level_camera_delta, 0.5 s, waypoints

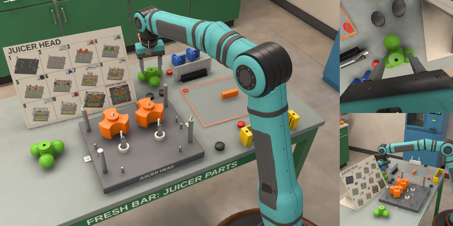R -88 817 1147, 0 100 0, -97 0 -25, 62. Base. Camera 884, -1 68 73, 100 1 0

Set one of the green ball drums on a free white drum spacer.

R500497499500500500462 B500500500
